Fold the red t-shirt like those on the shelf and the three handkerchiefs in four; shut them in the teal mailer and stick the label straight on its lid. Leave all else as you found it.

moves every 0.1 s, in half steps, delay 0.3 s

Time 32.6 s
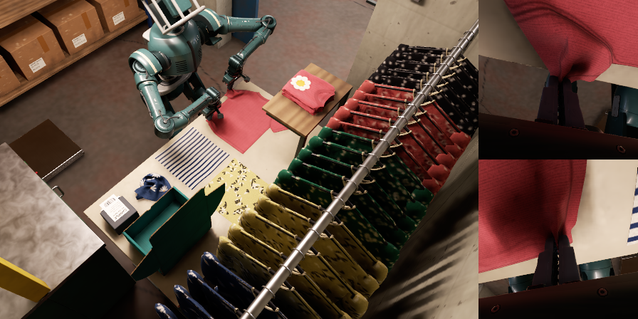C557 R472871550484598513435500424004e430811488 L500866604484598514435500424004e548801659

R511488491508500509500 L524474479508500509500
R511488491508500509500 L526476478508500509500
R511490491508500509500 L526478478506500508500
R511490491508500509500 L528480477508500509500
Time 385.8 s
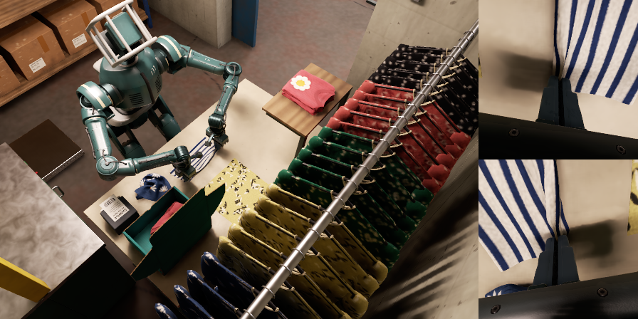C557 R449871457498600501576502435002e381806430 L485869503500600500424500565003e503810576

L497494503
hold
hold
R498502501
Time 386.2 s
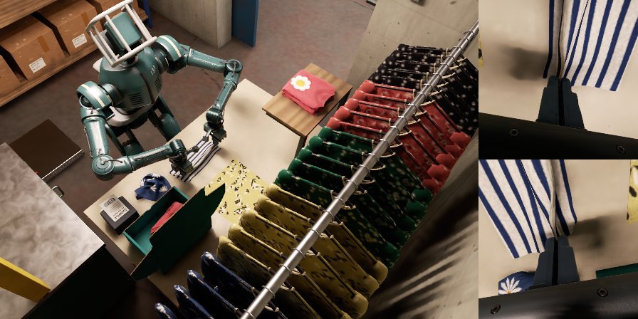C557 R447866459499600500576500436002e379804429 L484865504500600500424500565003e503808577

hold
hold
hold
hold
R491480511 L487480509
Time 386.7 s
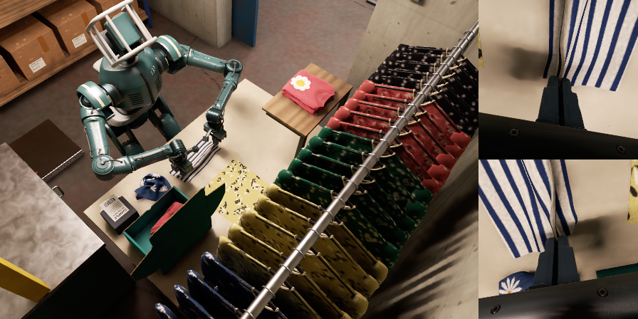C557 R447866459499600500576501436002e379804429 L484865504500600500424500565003e503808577

R480460523 L473460521
R470456529 L464456531
R464466531 L459466535
R459478533 L458476537
R459486533e485488495 L456484535
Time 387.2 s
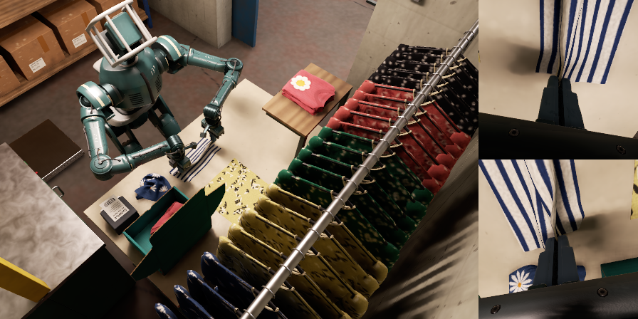C557 R443859463499600500576500436002e377801428 L479858508500600500424500565003e504806579

R462494533500500500500 L456494535
R462502533 L458502537
R462512533 L458510537
R465516530500500500500 L461516534e499504508
